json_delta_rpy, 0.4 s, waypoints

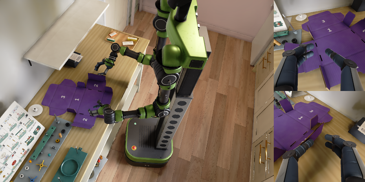R 515 -182 987, 73 32 -60, 52 -84 18, 29, tips 0 -24 146, 12 23 147, -12 23 147. L 506 164 974, 76 -31 -58, -48 -86 -16, 30, tips 0 24 145, 12 -23 146, -12 -23 146. Base. Camera 286 1043 2434, -5 -59 -80, -99 -4 9

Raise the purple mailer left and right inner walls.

{"right": {"position": {"x": -1.5, "y": 20.1, "z": 37.1}, "rotation": {"roll": -1.2, "pitch": 16.9, "yaw": -8.0}, "grip": 0.24, "thumb": {"thumb_x": 0.0, "thumb_y": -0.4, "thumb_z": 0.2}, "index": {"index_x": 0.0, "index_y": 0.3, "index_z": 0.1}, "middle": {"middle_x": 0.0, "middle_y": 0.3, "middle_z": 0.1}}, "left": {"position": {"x": -12.7, "y": 50.9, "z": 3.4}, "rotation": {"roll": -13.5, "pitch": 13.1, "yaw": 4.8}, "thumb": {"thumb_x": 0.0, "thumb_y": 0.5, "thumb_z": 0.4}, "index": {"index_x": 0.0, "index_y": -0.4, "index_z": -0.2}, "middle": {"middle_x": 0.0, "middle_y": -0.4, "middle_z": -0.2}}}
